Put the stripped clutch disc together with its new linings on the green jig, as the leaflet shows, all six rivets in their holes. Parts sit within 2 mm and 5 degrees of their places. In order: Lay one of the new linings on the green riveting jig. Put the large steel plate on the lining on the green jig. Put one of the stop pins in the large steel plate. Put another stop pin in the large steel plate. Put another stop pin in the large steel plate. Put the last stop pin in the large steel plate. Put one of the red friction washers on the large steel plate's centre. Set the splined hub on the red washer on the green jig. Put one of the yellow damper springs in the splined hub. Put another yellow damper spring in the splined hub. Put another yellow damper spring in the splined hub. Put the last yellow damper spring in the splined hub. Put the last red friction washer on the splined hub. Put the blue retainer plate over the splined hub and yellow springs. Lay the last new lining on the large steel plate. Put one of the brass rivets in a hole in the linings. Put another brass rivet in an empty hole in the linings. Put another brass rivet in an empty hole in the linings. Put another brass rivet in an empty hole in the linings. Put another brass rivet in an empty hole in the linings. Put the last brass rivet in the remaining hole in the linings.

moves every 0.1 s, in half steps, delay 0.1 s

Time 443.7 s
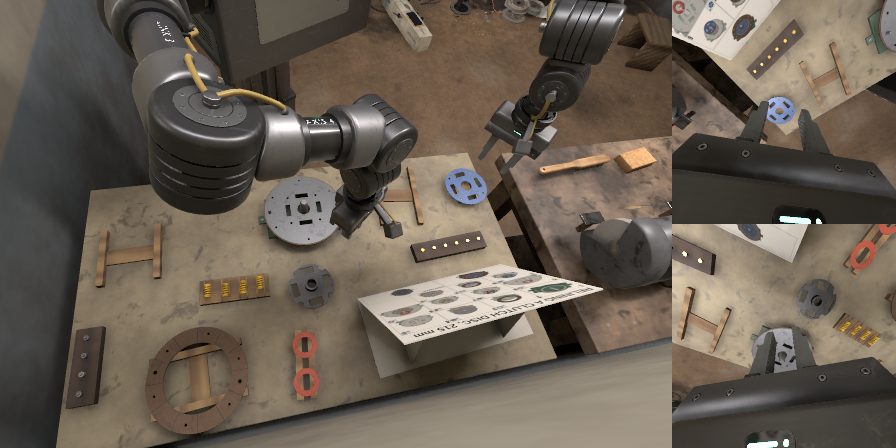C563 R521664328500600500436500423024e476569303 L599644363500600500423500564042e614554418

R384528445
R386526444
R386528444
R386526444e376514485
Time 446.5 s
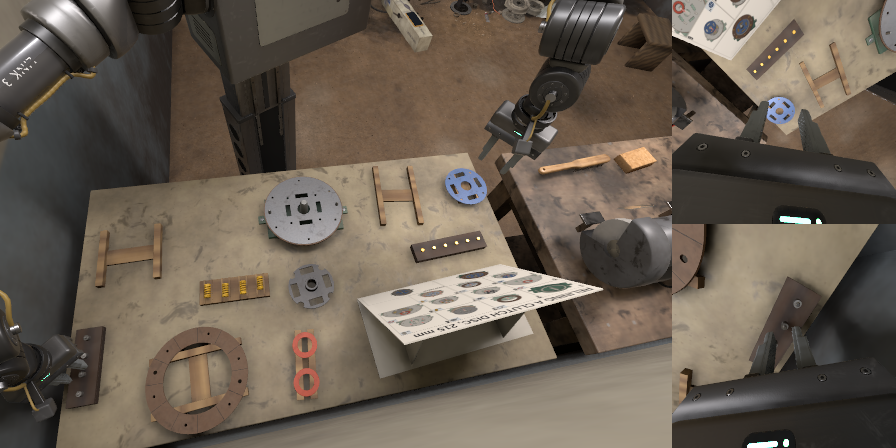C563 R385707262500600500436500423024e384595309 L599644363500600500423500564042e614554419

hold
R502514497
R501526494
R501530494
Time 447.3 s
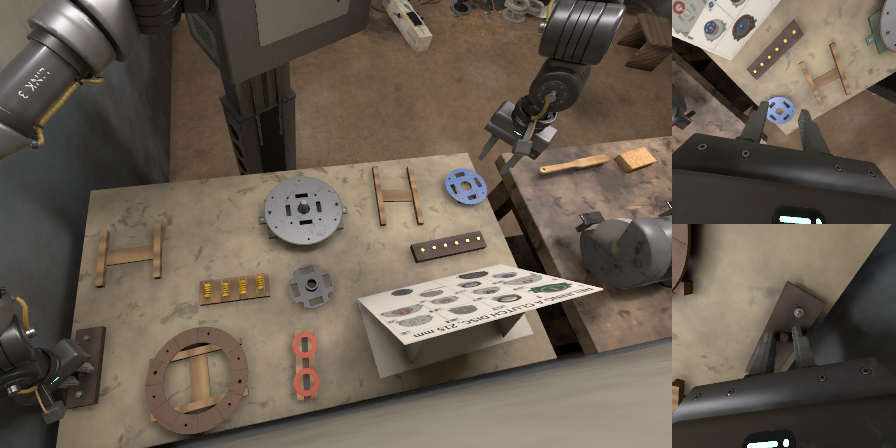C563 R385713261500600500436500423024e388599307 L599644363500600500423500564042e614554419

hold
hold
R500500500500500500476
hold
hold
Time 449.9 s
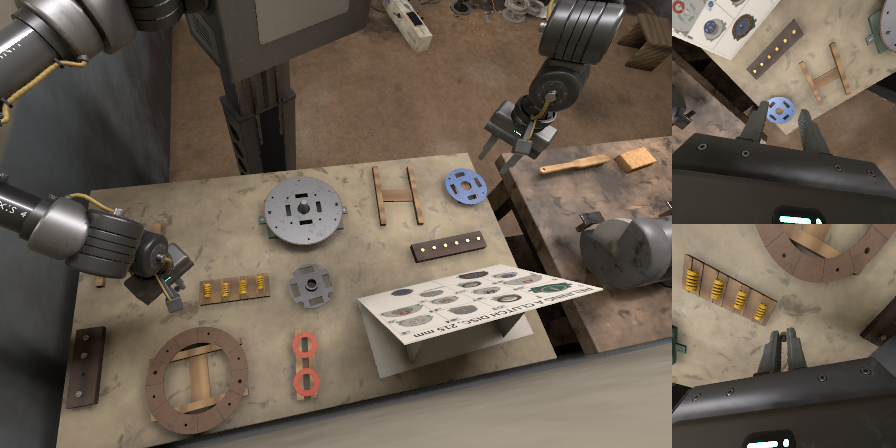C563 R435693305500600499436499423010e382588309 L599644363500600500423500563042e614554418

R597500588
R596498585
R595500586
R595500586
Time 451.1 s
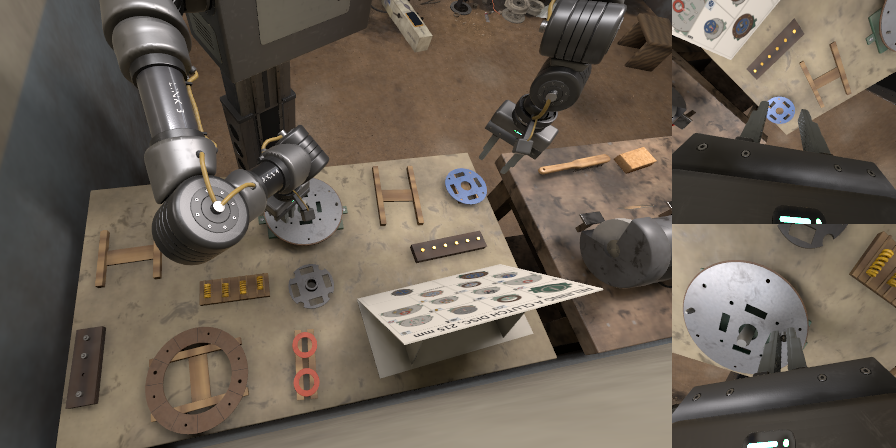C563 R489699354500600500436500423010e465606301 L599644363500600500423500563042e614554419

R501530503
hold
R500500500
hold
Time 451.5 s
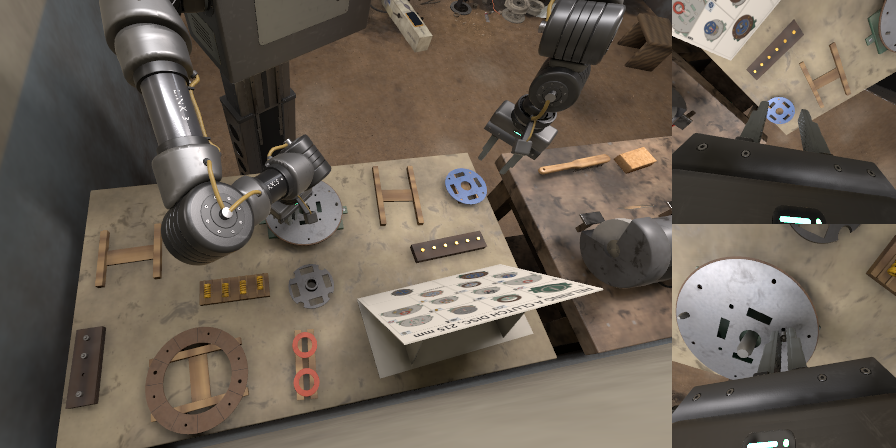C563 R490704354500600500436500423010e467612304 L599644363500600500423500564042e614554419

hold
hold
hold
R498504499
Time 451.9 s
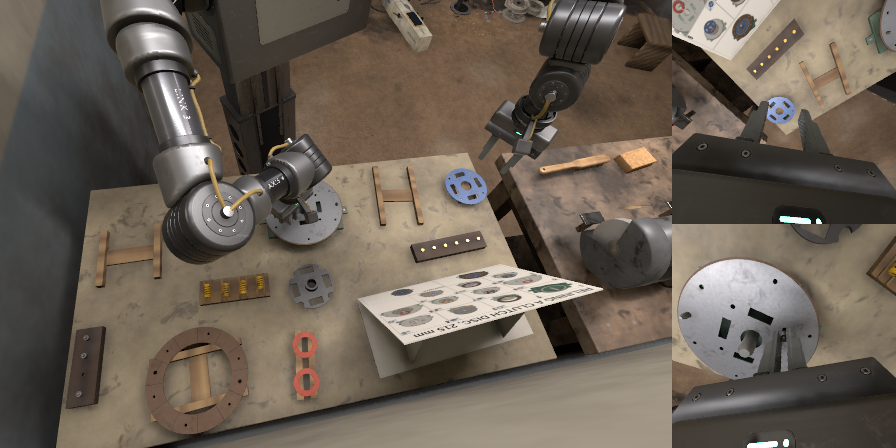C563 R490704355500600500436500423010e467612304 L599644363500600500423500563042e614554419

R501508498
R500510500
R500510500
R500510500
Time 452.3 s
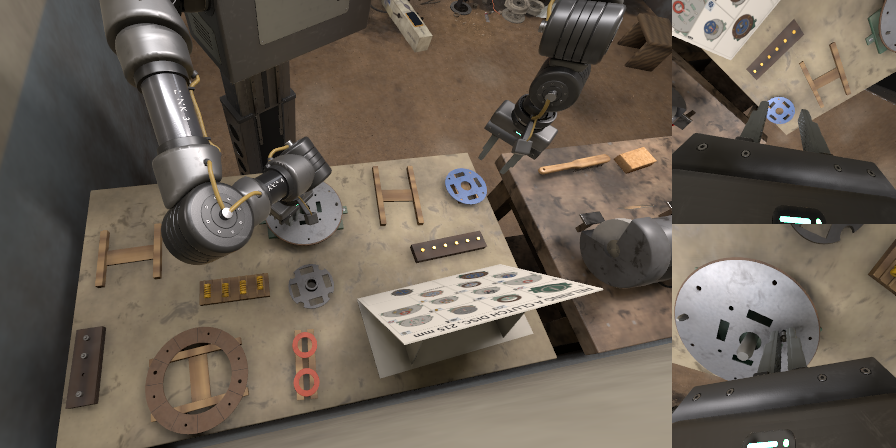C563 R491706354500600500436500423010e466612304 L599644363500600500423500563042e614554419

R500510500
R500508500
R500508500
R500506500
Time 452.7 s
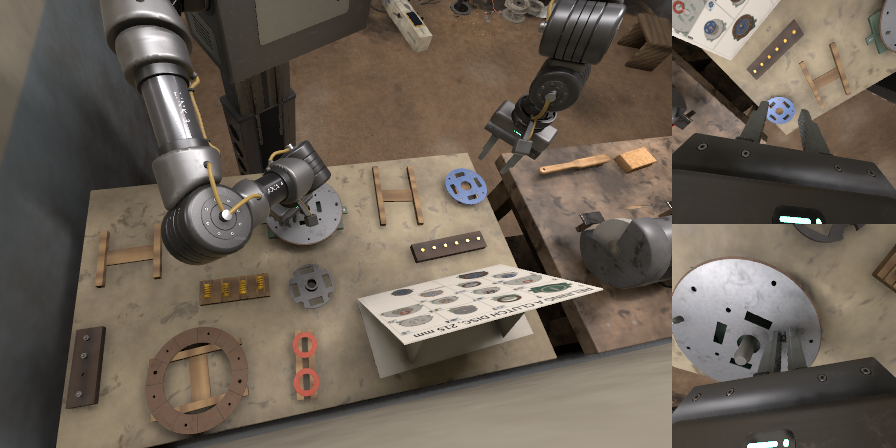C563 R491708354500600500436500423010e466614304 L599644363500600500423500563042e614554419

hold
hold
R500500500500500500510
hold
hold
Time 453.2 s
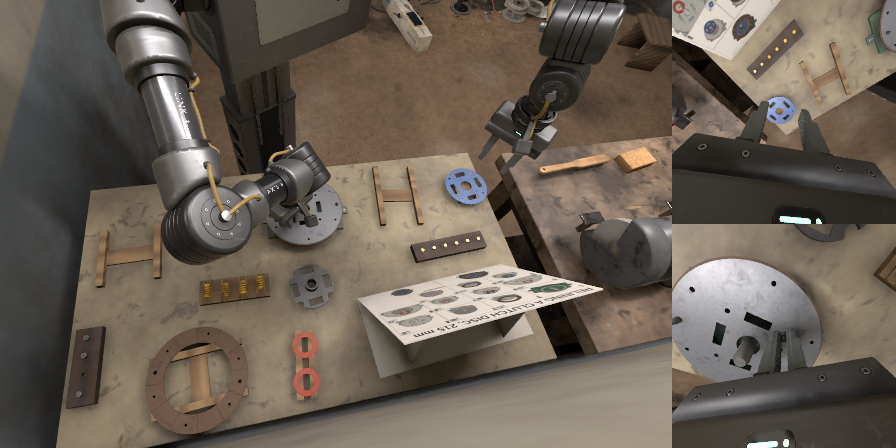C563 R491708354500600500436500423012e465615304 L599644363500600500423500563042e614554419

hold
R500496500
R498474499
R493452496e510454487
R473438479e482442475
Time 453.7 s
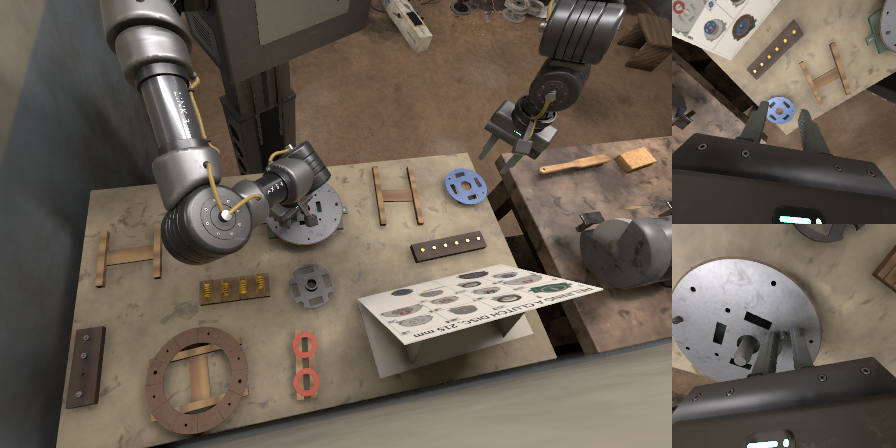C563 R490706354500600500436500423020e466613304 L599644363500600500423500563042e614554419

R447440460500500500503
R422460440
R406482428500500500504
R398498421
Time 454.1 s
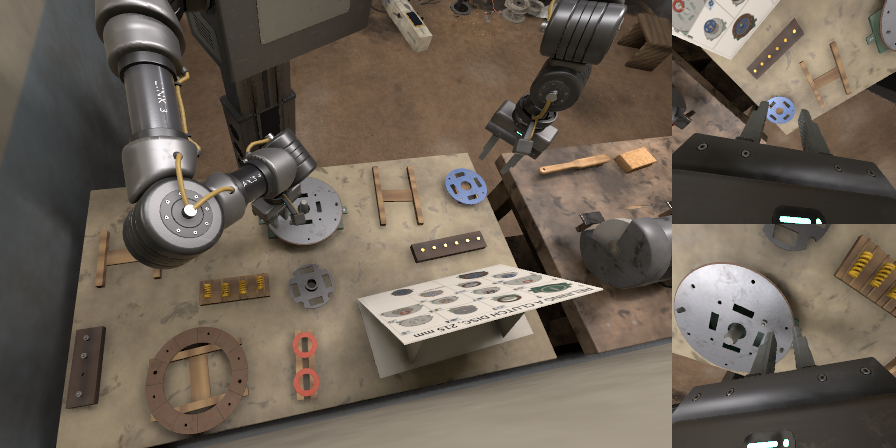C563 R482695347501600500436500423023e454603297 L600644363500600500423500563042e614554418

R396502420
R400504422e327470509
R401502423
R402502421
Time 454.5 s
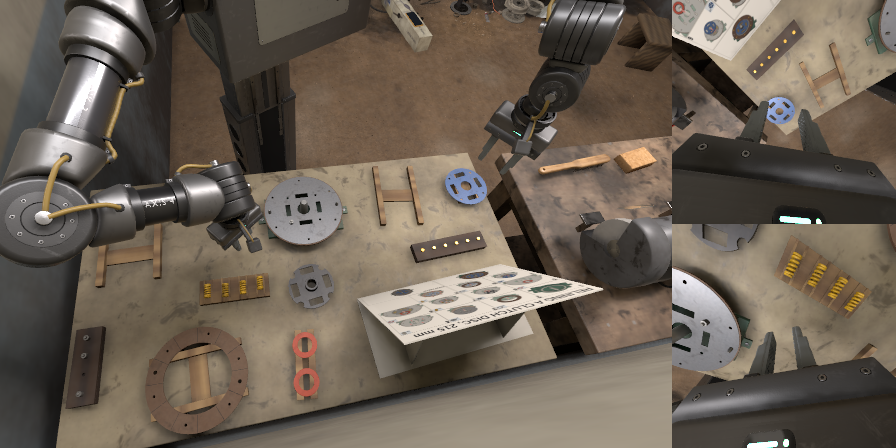C563 R461695331500600500436500423025e419598296 L599644363500600500423500564042e614554418

R400502422
R398502421
R400502422
R398502421
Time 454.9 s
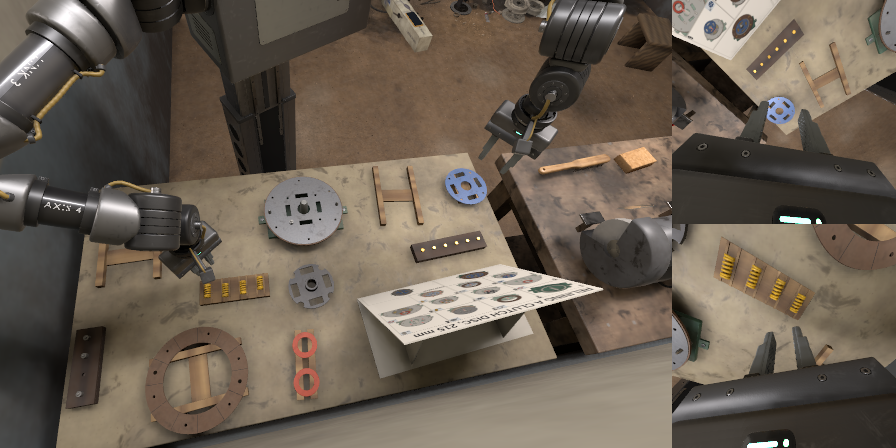C563 R441696315500600500436500423025e390592305 L599644363500600500423500563042e614554419

R402502421
R402502421
R402504421
R398504421
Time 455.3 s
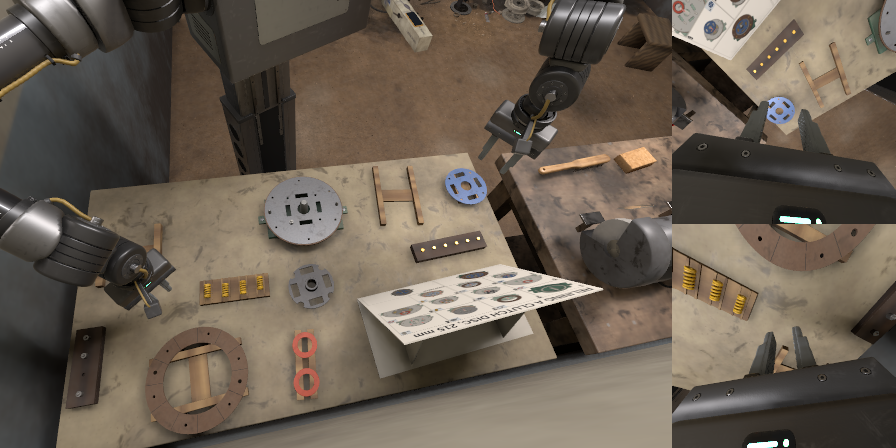C563 R420696299500600500436500423025e374589315 L599644363500600500423500563042e614554419

R398504421
R401508423
R406514423e507500492
R413524430e521506480
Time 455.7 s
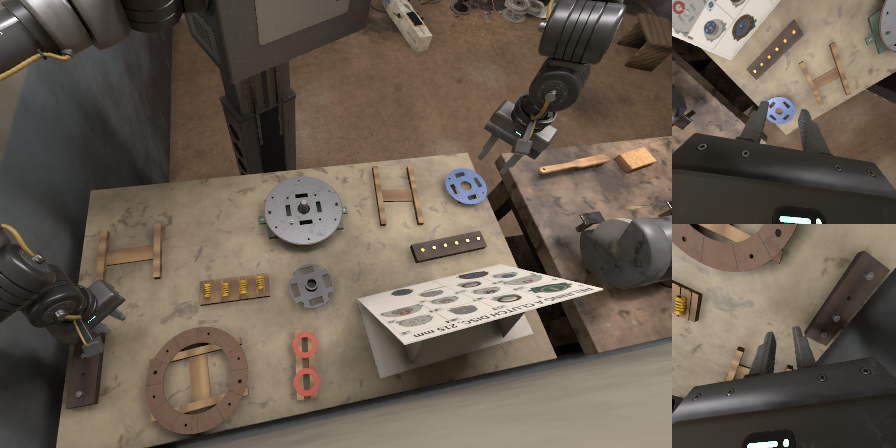C563 R400697283501600500436501423025e370588319 L599644363500600500423500564042e614554419

R430532442
R452540463
R474540480
R491526492
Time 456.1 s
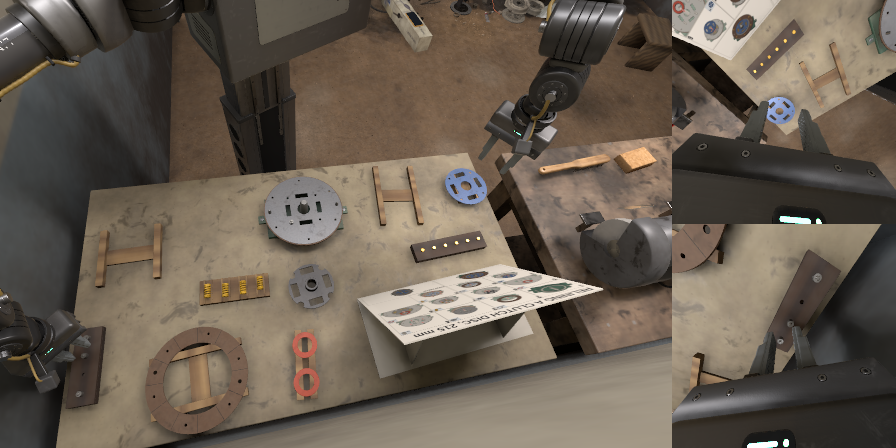C563 R385704271501600500436501423025e375590315 L599644363500600500423500564042e614554418

hold
hold
hold
hold
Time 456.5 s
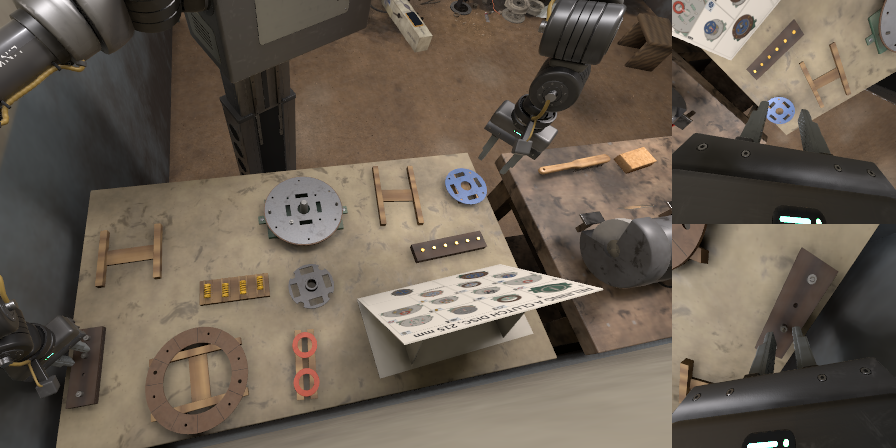C563 R383707270500600500436500423025e377592313 L599644363500600500423500564042e614554418

R500512500
R500524500
R500528500
R500524500
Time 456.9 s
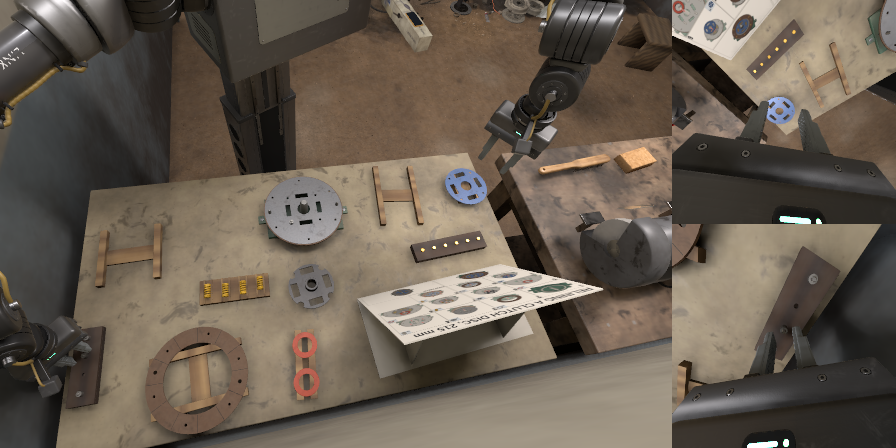C563 R383709270500600500436500423025e378594313 L599644363500600500423500563042e614554418

R502518501
R499512502
hold
hold
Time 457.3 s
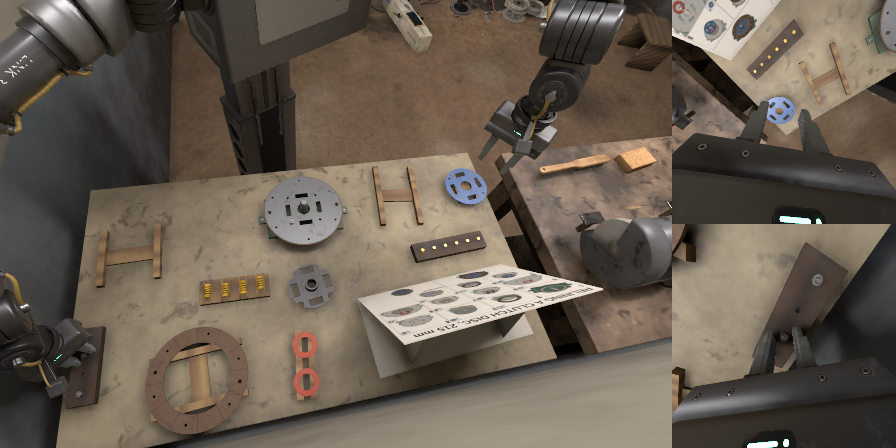C563 R384713270500600500436500423025e380596312 L599644363500600500423500564042e614554418

hold
R500500500500500500476
hold
hold
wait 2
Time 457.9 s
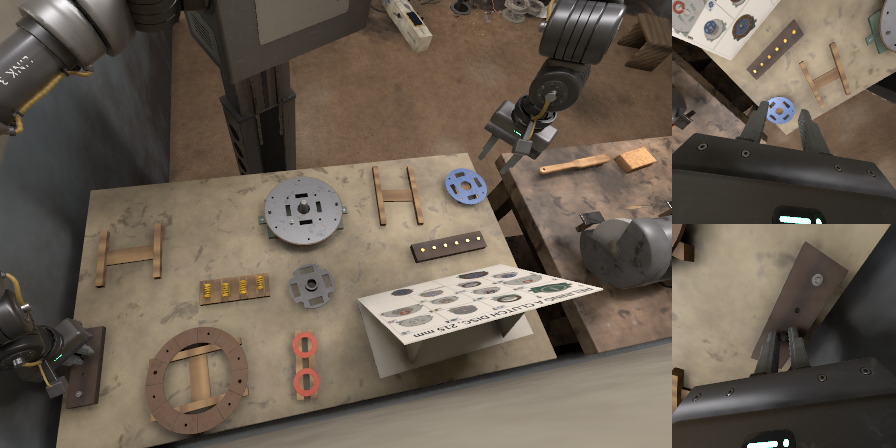C563 R383713270500600500436500423011e380596312 L599644363500600500423500563042e614554418

hold
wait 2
R502492501
R502484501
R500474500
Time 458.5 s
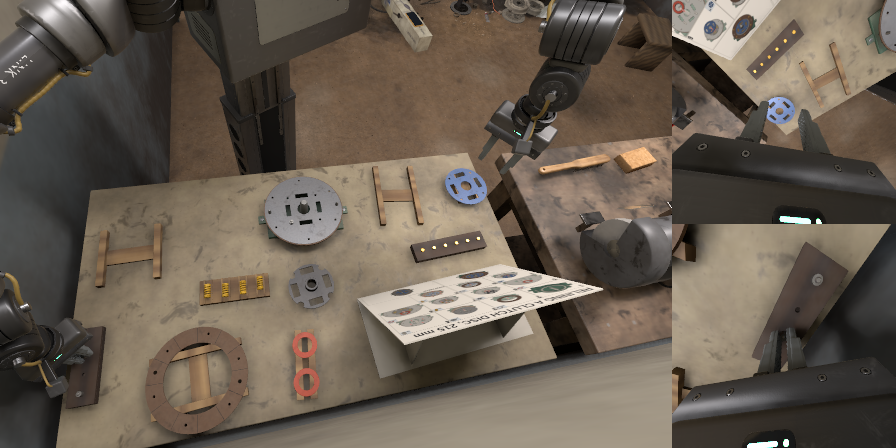C563 R384713270500600500436500423010e380596312 L599644363500600500423500563042e614554418

R500462500
R504442505
R514428511
R543428530
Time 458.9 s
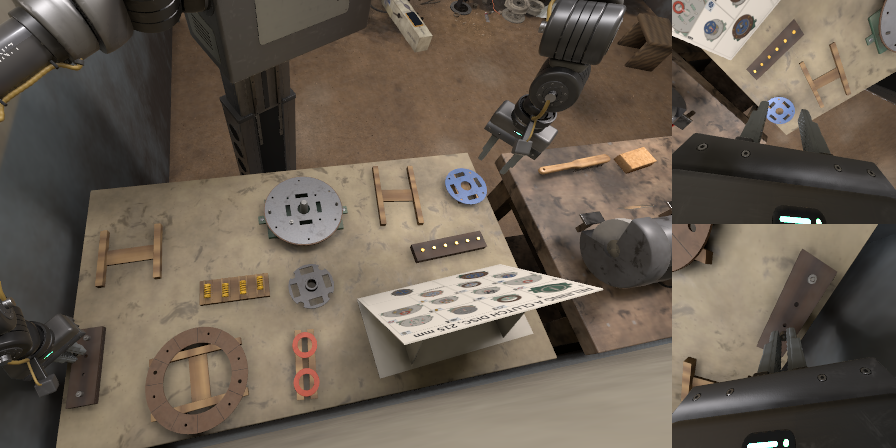C563 R384703270500600499436500423010e375591314 L599644363500600500423500563042e614554418

R573440550
R595462563
R605480569
R607494570
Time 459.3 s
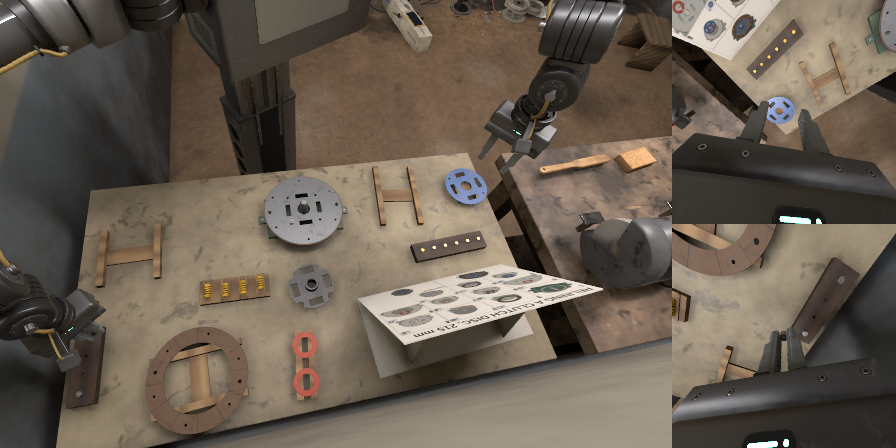C563 R399693281500600499436499423010e369587320 L599644363500600500423500563042e614554418

R606500572
R604500571
R605500574
R605500574
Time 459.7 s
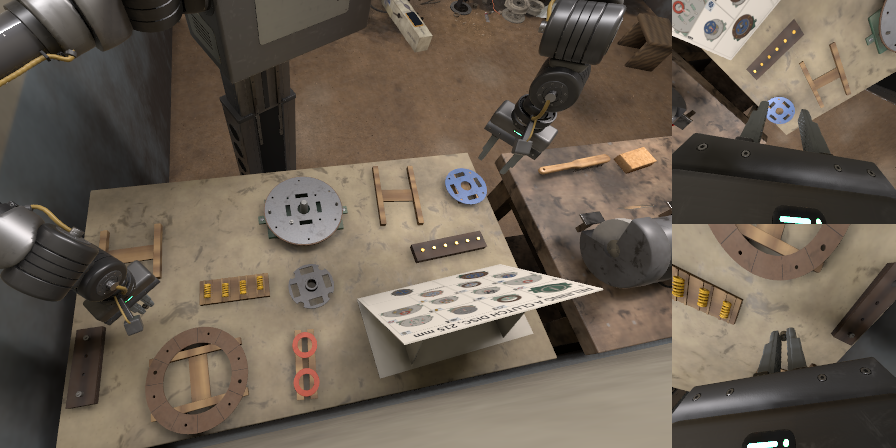C563 R420692295500600499436499423010e373588316 L599644363500600500423500563042e614554418

R605500574e576514450
R603500577
R600500578
R596500582
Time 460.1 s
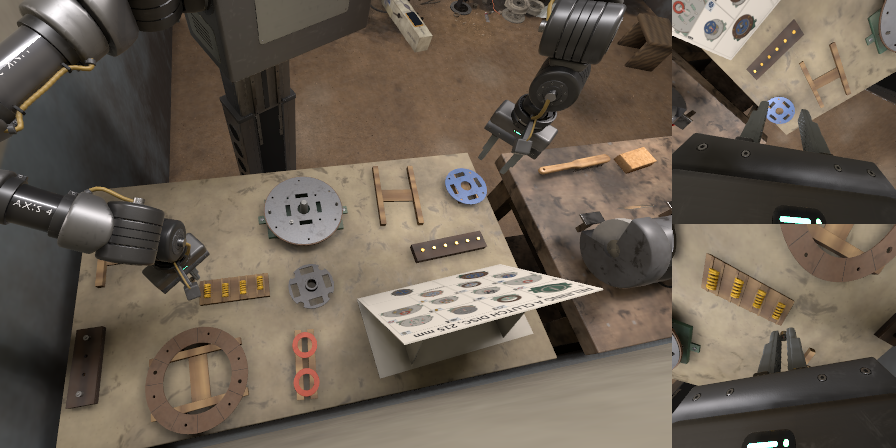C563 R441692310500600499436500423010e387591306 L599644363500600500423500563042e614554418

R594500585502500501500
R591500589e641526458
R587500593
R582498597
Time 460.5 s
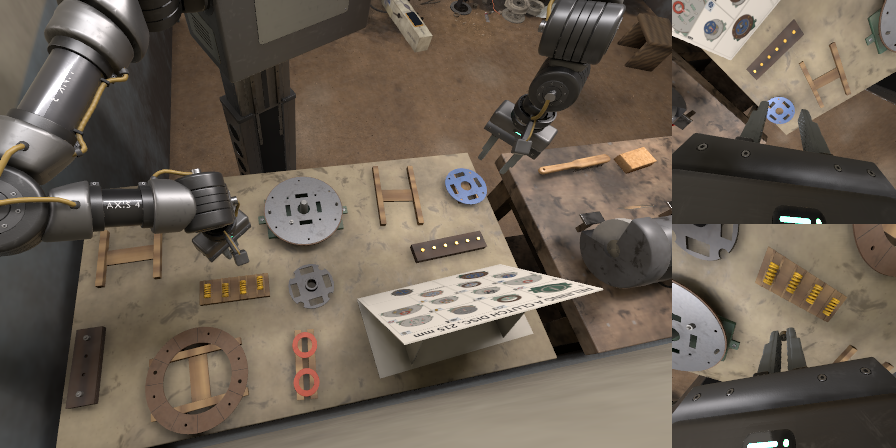C563 R460693327500600500436500423010e411596297 L599644363500600500423500563042e614554418

R576500603e678522494
R566500609e696514514
R561500613e706512536
R556500614e707506562
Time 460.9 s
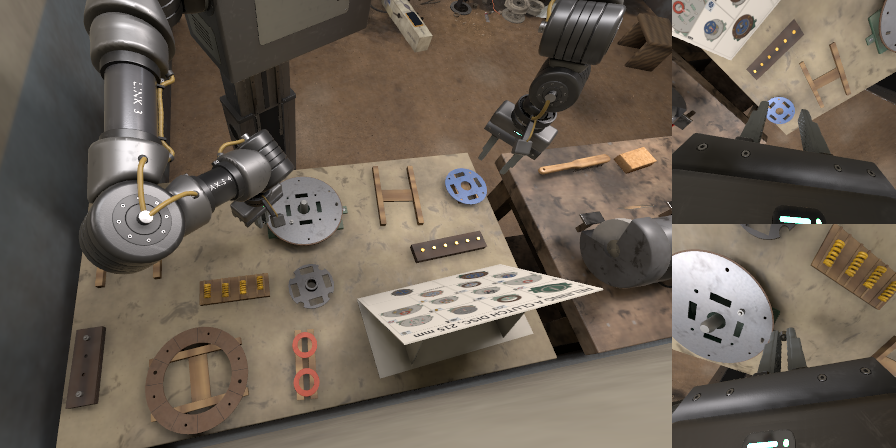C563 R475693349500600500436500423010e448601296 L599644363500600500423500563042e614554418

R552508612e692512583
R542526597
R533544578
R517552545
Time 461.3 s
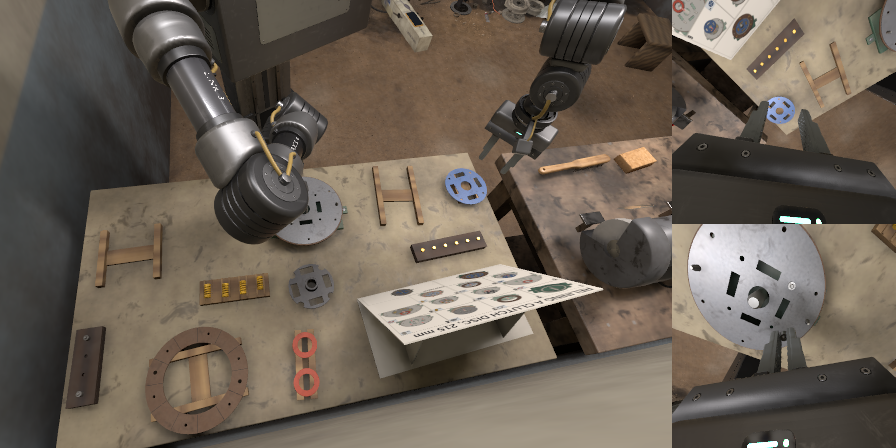C563 R485696370499600500436500423010e484605310 L600644363500600500423500563042e614554418

R508546518
R501530503
hold
hold
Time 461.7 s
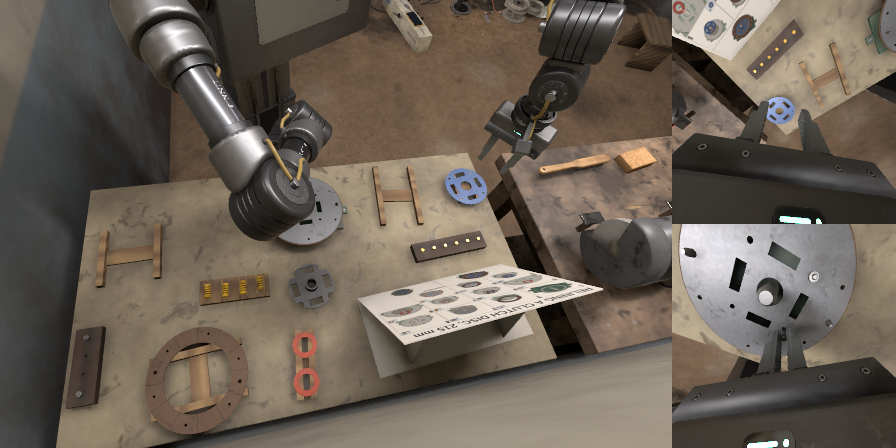C563 R487704374500600500436500423010e487614316 L599644363500600500423500564042e614554418

hold
hold
hold
hold
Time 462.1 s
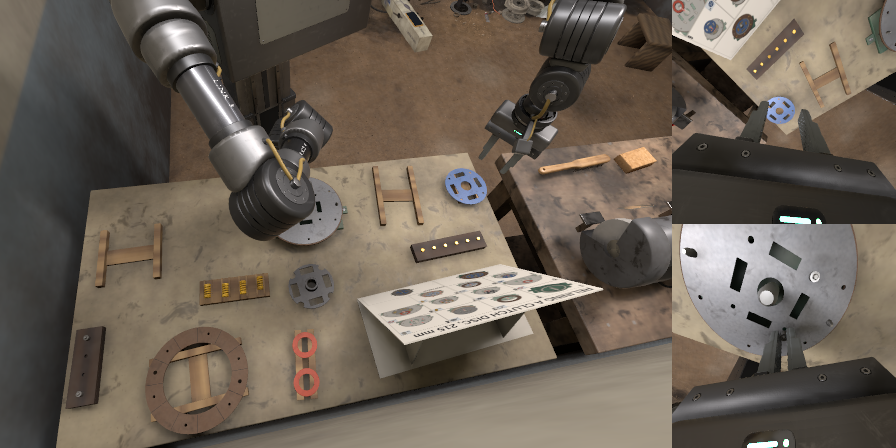C563 R487704374500600500436500423010e487615316 L599644363500600500423500563042e614554418

R500504500
R500508500
R499510502
R499508502
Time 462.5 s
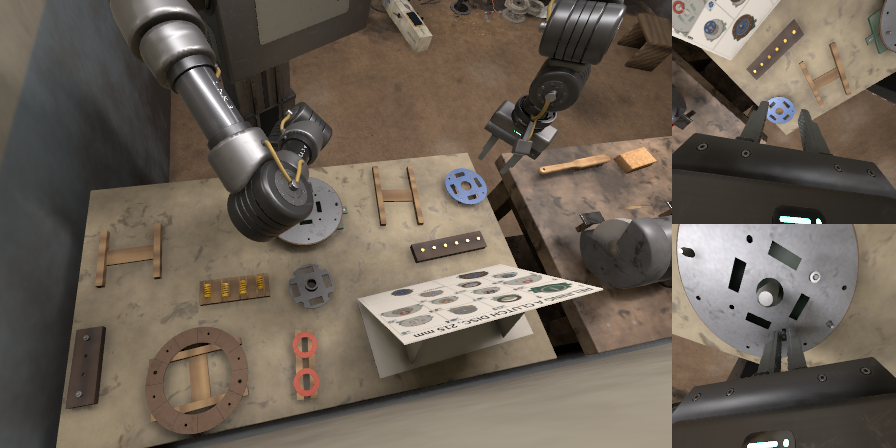C563 R487705374500600500436500423010e487615316 L599644363500600500423500563042e614554418

R500508500
R501510498
R500510500
R500508500
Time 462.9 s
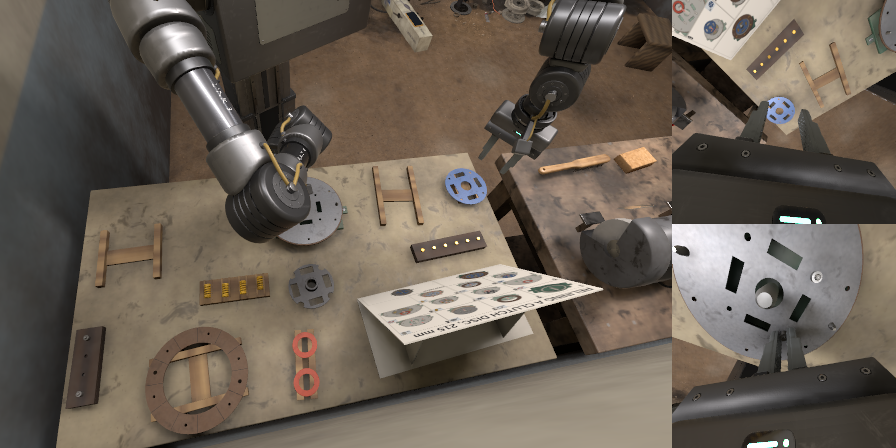C563 R487707374500600500436500423010e486617316 L599644363500600500423500563042e614554419

R500506500
hold
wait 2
R499500502500500500510
hold
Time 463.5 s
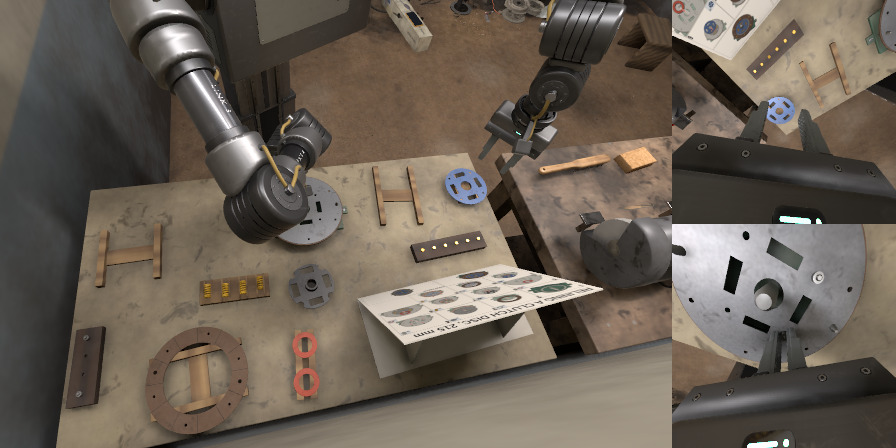C563 R487708374500600500436500423010e485618316 L599644363500600500423500563042e614554418

hold
hold
R498486499
R498464496
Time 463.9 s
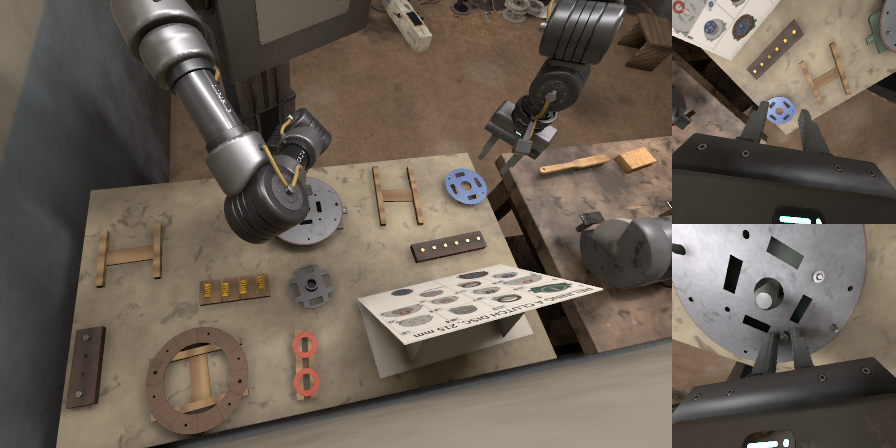C563 R487708374500600500436500423020e485618316 L599644363500600500423500563042e614554418

R489444484
R474438461
R452450437
R434474415
